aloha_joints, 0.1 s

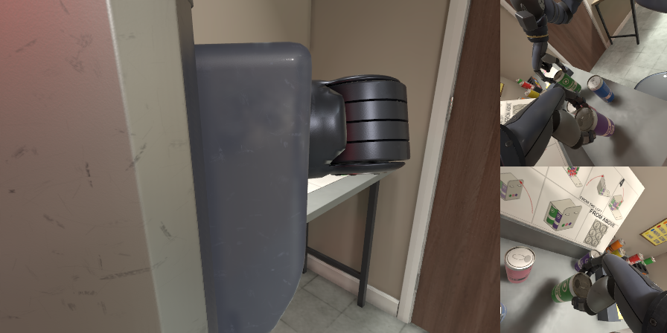R joints 69 22 -70 121 43 -97 68, 464 6 976, 0 0 -100, 96 29 0, 46, tips 15 16 124, 24 77 126, 6 77 126, -10 42 59, -21 40 54. L joints 53 78 -51 134 101 -63 -24, 356 203 976, 0 0 -100, -26 97 0, 46, tips 15 -16 124, 24 -76 126, 7 -77 125, -10 -41 57, -22 -40 52. Torso joints 674. Base. Camera -269 -86 1254, 94 -4 -33, -6 -100 -3
[0.928, 1.353, -0.887, 2.343, 1.761, -1.103, -0.416, 0.48, 0.015, -0.016, 0.124, 0.024, -0.076, 0.126, 0.007, -0.077, 0.125, -0.010, -0.041, 0.057, -0.022, -0.040, 0.052, 1.212, 0.392, -1.223, 2.109, 0.747, -1.701, 1.182, 0.48, 0.015, 0.016, 0.124, 0.024, 0.077, 0.126, 0.006, 0.077, 0.126, -0.010, 0.042, 0.059, -0.021, 0.040, 0.054, 0.674, 0.000, 0.000, 0.000]

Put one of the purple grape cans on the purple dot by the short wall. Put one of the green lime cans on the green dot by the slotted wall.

[0.934, 1.356, -0.895, 2.344, 1.762, -1.099, -0.417, 0.32, 0.016, -0.040, 0.119, 0.023, -0.064, 0.123, 0.006, -0.063, 0.122, -0.011, -0.042, 0.056, -0.021, -0.041, 0.052, 1.212, 0.392, -1.221, 2.110, 0.747, -1.703, 1.182, 0.32, 0.017, 0.039, 0.119, 0.022, 0.064, 0.124, 0.006, 0.066, 0.123, -0.010, 0.042, 0.059, -0.021, 0.041, 0.053, 0.700, 0.000, 0.000, 0.000]
